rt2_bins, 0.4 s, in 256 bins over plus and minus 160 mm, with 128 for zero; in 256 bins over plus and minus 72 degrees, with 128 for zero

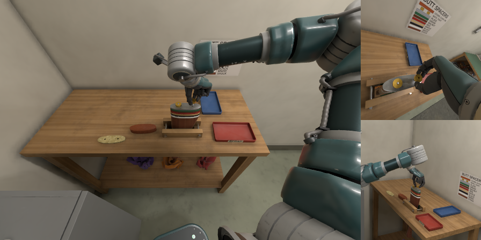R 520 -197 1018, 1 1 -100, 57 -82 0, 18, tips 15 29 124, 24 63 125, 6 61 124, -10 42 58, -22 41 53. Base. Head -18 48. Camera 137 -18 1369, 63 -21 -75, -30 -95 1

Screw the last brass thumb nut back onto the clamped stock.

0 128 128 127 128 128 128 246 128 128 128 128 128 128 128 128 128 128 128 128 128 128 128 128 128 128 128 128
